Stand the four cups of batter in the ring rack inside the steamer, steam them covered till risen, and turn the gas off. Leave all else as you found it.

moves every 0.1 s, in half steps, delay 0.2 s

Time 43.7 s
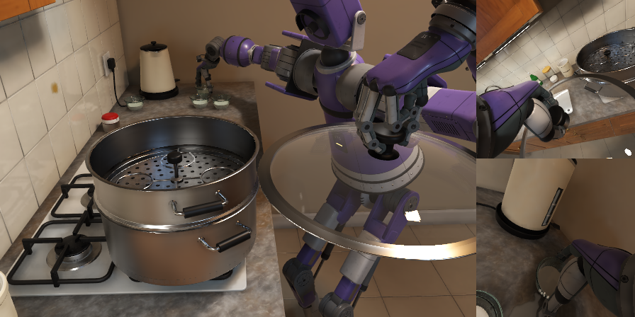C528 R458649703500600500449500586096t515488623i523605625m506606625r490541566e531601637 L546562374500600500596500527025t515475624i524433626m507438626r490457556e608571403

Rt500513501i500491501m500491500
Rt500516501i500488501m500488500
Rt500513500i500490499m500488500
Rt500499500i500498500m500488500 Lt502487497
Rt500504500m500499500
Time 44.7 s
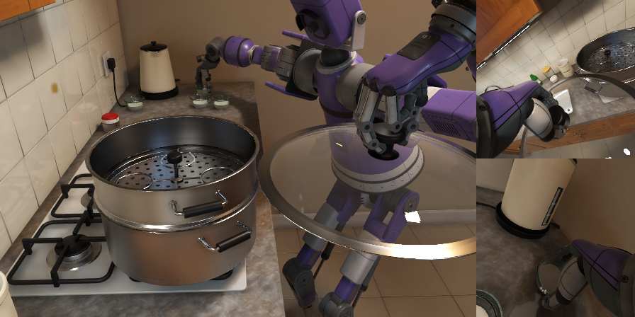C528 R459649703500600500449500586074t515505624i524596625m506592625r490541564e531602637 L546562374500600500596500527025t516475624i524433626m507438626r490457556e608571403

hold
Ri499489501r500501497
hold
Rm500493500r500501497 Lt499487497
hold
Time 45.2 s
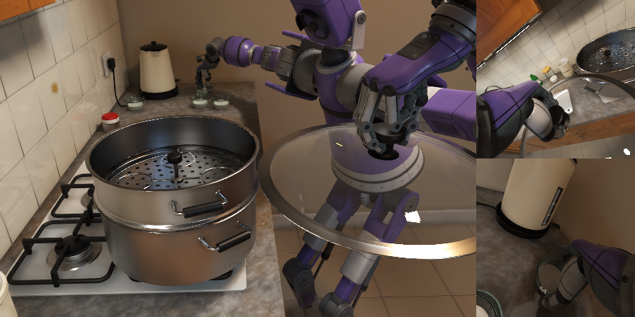C528 R459649703500600500449500586073t515505624i524595625m506591625r490541560e531602637 L546562374500600500596500527025t516475624i524433626m507438626r490457556e608571403

hold
R501486502r500501498
R500470500
R495450494
R490436485500498500500e504480502
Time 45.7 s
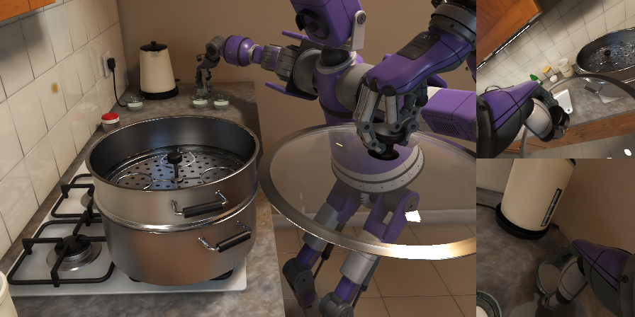C528 R459647703500600500449500586073t515505624i524595625m506591625r490542557e531601637 L546562374500600500596500527025t515475624i524433626m507438626r490457556e608571403

R476434460500492500500e504486502
R465440436500486500500e502490503
R457452417500480500500e507492502
R455462408500478500500e504494502
R456468402500478500500e498496501
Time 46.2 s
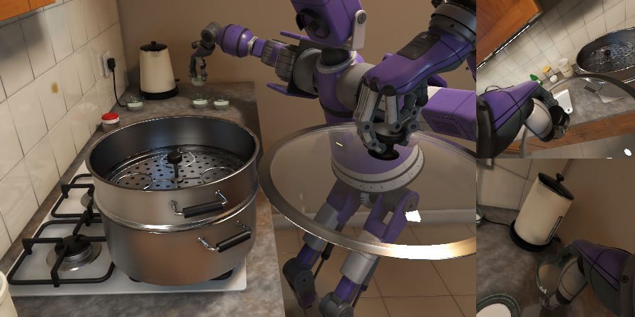C528 R453632693500600500443500582073t515505624i524595625m506591625r490543556e532597638 L546562374500600500596500527025t515475624i524433626m507438626r490457556e608570403

R459470403499478498500e494498499
R459470400499478498500e490494500
R460470401498478501500e484494500
R465470400498478501500e482494499
R468470401497480500500e476494499
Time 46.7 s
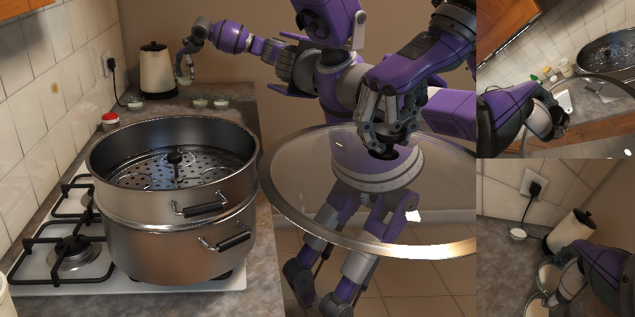C528 R442623667500600501428500569073t515505624i524595625m506591625r490543556e532596638 L546562374500600500596500527025t515475624i524433626m507438626r490457556e608571403

R469470400499480498500e473492498
R474470399500480500500t502517499e472492497
R477470396500478500500e472494497
R480470396497476500500
R482470397497476500500
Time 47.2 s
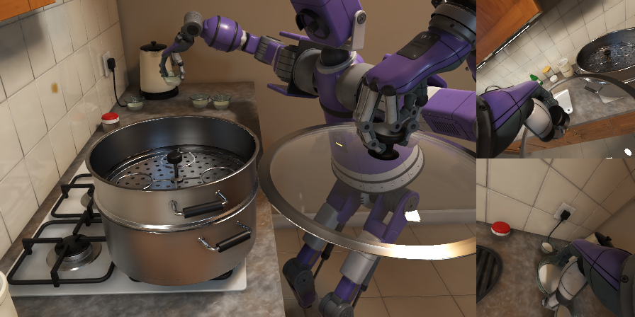C528 R435616640500600501416500555073t515505624i524595625m506591625r490543556e526594637 L546562374500600500596500527025t515475624i524433626m507438626r490457556e608570403

R485470397500476500500
R490470393500476500500
R491470395498478501500e453492489
R494470395499478498500
R497468396499478498500
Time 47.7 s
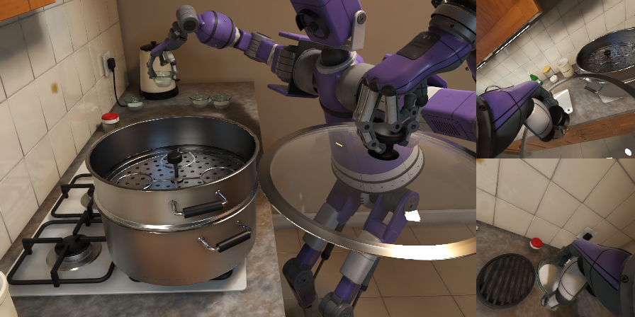C528 R431608613500600500407500536072t516506624i524595625m506591625r490543556e517591635 L546562374500600500596500527025t515475624i524433626m507438626r490457556e608571403

R501470395500478500500 Lt501487497i499508498m499505498
R504470395498480501500
R507470393500478500500
R511470395499478498500
R515472394499478498500
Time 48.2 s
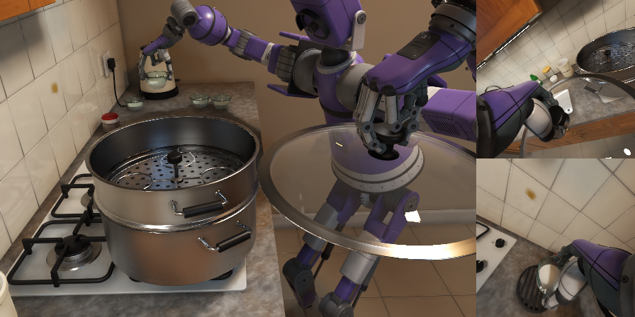C528 R431599582500600500401500515072t516506624i524595625m506591625r490543556e501586628 L546562374500600500596500527025t515475624i524433626m506438626r490457556e608571403

R518472397498480501500
R520470396498480501500
R522470399500480500500e448470450
R526472398500480500500e450466450
R529472398500480500500
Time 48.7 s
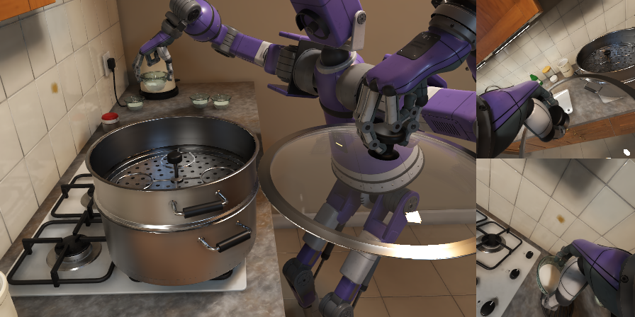C528 R436592554500600500400500496072t516506624i524595625m506591625r490543556e486579617 L546562374500600500596500527025t515475624i524433625m506438626r490457556e608571403

R531472397499480498500
R530472400499480498500
R532472398498480501500t500517499i498488501
R531472397498480501500
R530472400499480498500e471462424
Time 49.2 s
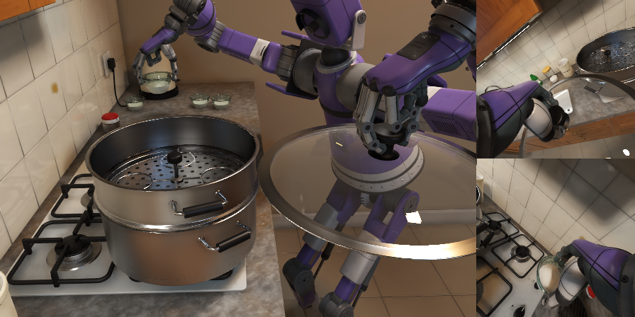C528 R444586530500600500402500480072t516506624i524595625m506591625r490543556e476572604 L546562374500600500596500527025t515475624i524433625m506438626r490457556e608570403

R532472398499480498500
R532472401498480501500
R533474400498480501500
R536478400500480500500
R542482398500480500500
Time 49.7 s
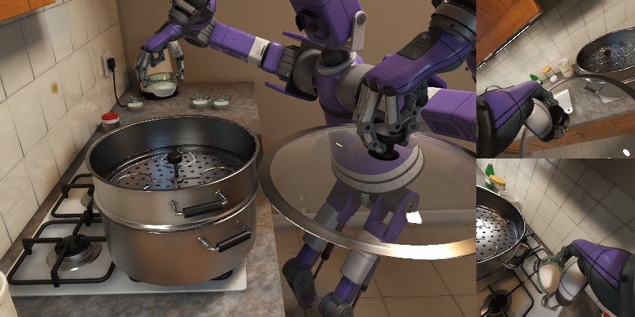C528 R452579503500600500407500463072t515506624i523594625m506591625r490543556e468563583 L546562374500600500596500527025t515475624i524433625m506438626r490457556e607571403

R546488403498482501500
R551492404498482501500
R555496405497482500500
R555498408497484500500e514480420
R557500407500484500500e520480418
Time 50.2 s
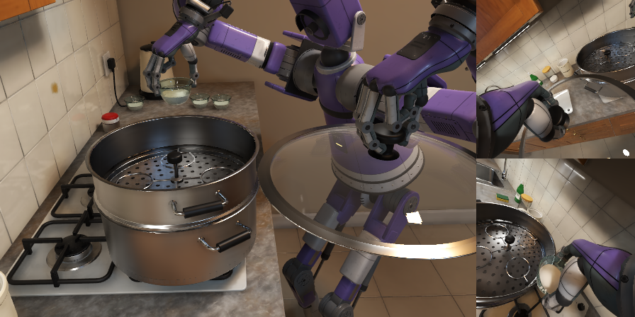C528 R464575477500600501415500447072t515506624i523594625m506591625r490543556e467557559 L546562374500600500596500527025t515475624i524433625m506438626r490457556e607571403

R557498407500482500500
R557500407498482501500
R555498408497484500500
R549500420497486500500
R540498435498488501500
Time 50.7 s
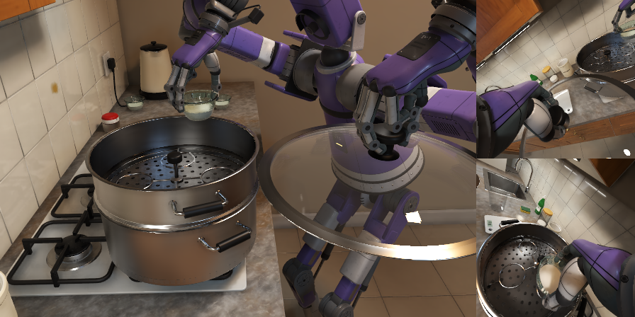C528 R479575452500600500424500435072t515506624i523594625m506591625r490543556e472553538 L546562374500600500596500527025t515475624i524433625m506438626r490457556e608571403

R530498451498490501500
R520498467500492500500
R509500485t499517500i500489501
hold
R500498503
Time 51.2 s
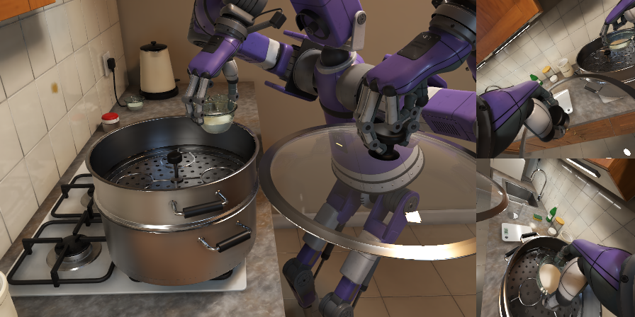C528 R488575438500600501430500428072t515506624i523594625m506591625r490543556e480552523 L546562374500600500596500527025t515475624i524433625m506438626r490457556e608571403

Lt500487497
Rt502518500
hold
hold
hold
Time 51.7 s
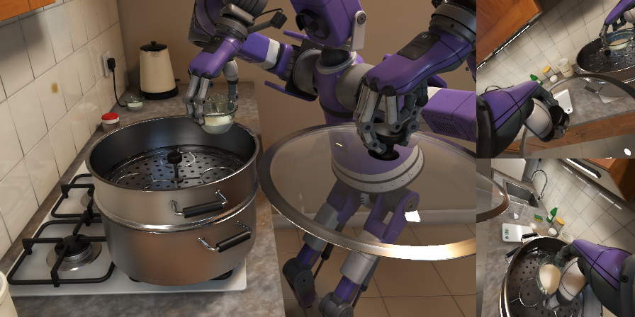C528 R488575438500600500430500428073t513505624i524594625m506591625r490543556e480552523 L546562374500600500596500527025t515475624i524433625m506438626r490457556e608571403

hold
hold
R501512502
R501526502
R498546501t503518499i498489501
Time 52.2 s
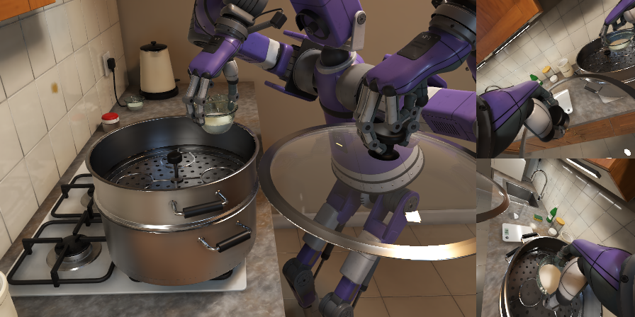C528 R488575438500600500430500428073t514505624i524594625m506591625r490543556e480552523 L546562374500600500596500527025t515475624i524433625m506438626r490457556e608571403

R498560501
R500572503
R500572503
R501564502
R501556502
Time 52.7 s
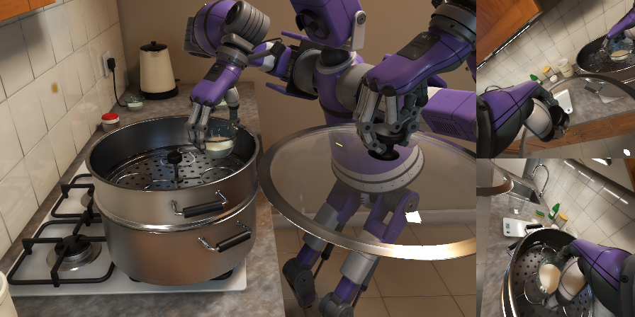C528 R487592438500600500430500428072t516506624i523594625m506591625r490543556e475560524 L546562374500600500596500527025t515475624i524433625m506438626r490457556e608571403

R501542502
R498534501t500517500
R501526502
R501524502t500513500i500491501m500495499
R501514502t500505500i500497500m500498500
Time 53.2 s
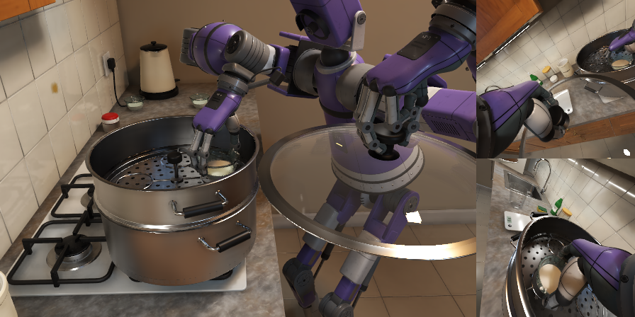C528 R487603438500600500430500428072t516505624i523594625m506591625r490543556e473565524 L546562374500600500596500527025t515475624i524433625m506438626r490457556e608571403

Rt501500500i500501500m500501500
Rt501499500i499501500m500501500
Rt500499500i500502500m500502500
Rt500498500i500502500m500503500
Rt500494500i500505500m500506500r500499502
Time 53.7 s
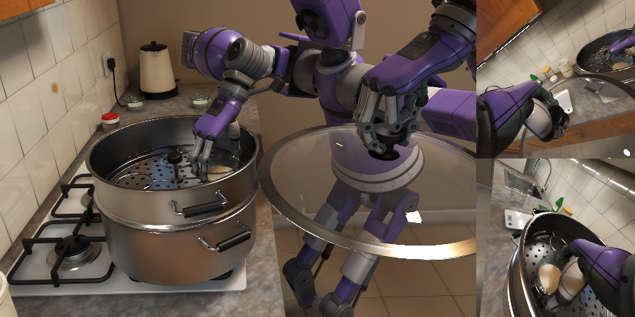C528 R487605438500600500430500428077t516503624i523597625m506592625r490543556e473567524 L546562374500600500596500527025t515475624i524433625m506438626r490457556e608571403

Rt500488500i500506500m500510500r500499505
Rt499488500i500504500m500508500r500499505
Rt499494500i501503500m500504500r500499506
Ri501500500r500499505
Ri500499501r500499504
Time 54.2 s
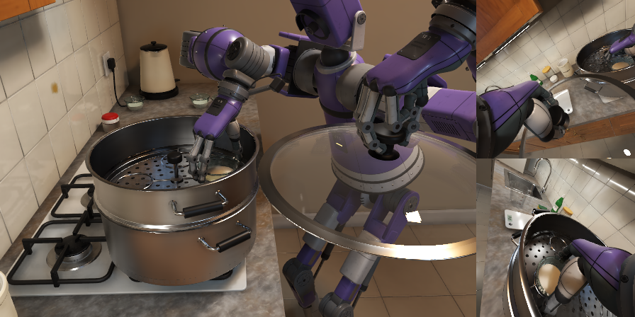C528 R487605438500600500430500428096t515490624i523604625m506603625r490541561e473566524 L546562374500600500596500527025t515475624i524433625m506438626r490457556e608571403

Rr500499503
Rt500501500
hold
hold
Ri501501499
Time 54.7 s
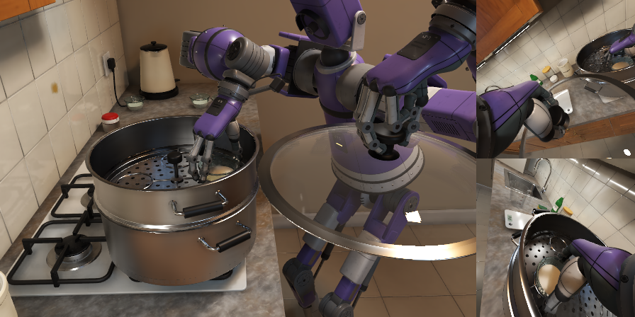C528 R487605438500600500430500428096t515491624i523601626m506603625r490540566e473566524 L546562374500600500596500527025t515475624i524433625m506438626r490457556e608571403

R498498501
R498484501i501502499
R501464502
R501434502
R499412506t500498500i500506498m500502500
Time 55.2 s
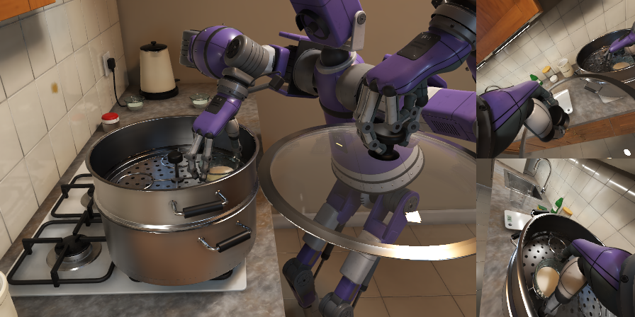C528 R487603438500600500430500428094t515492624i524599627m506603625r490540566e473566524 L546562374500600500596500527025t515475624i524433625m506438626r490457556e608571403

R488408527500506500500t500496499i500507498m500504500
R478422553500512500500i500507498
R463450580500518500500
R457482595500522500500
R452498601500524500500
